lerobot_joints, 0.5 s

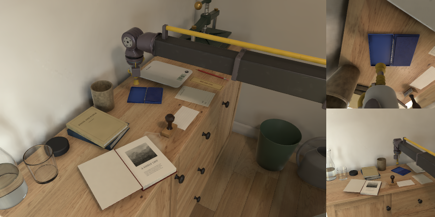R joints 44 91 243 264 0 -91 -128, 763 -682 867, 0 0 -100, -99 10 0, 40. Torso joints 546. Camera 917 245 1465, -22 -76 -61, -96 27 0
{"j1.pos": 43.8, "j2.pos": 90.8, "j3.pos": 242.9, "j4.pos": 264.2, "j5.pos": 0.1, "j6.pos": -91.0, "j7.pos": -127.9, "grip.pos": 100, "t1.pos": 546.2}

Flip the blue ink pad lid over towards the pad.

{"j1.pos": 43.8, "j2.pos": 89.9, "j3.pos": 246.4, "j4.pos": 267.7, "j5.pos": 0.1, "j6.pos": -90.0, "j7.pos": -129.5, "grip.pos": 100, "t1.pos": 546.2}
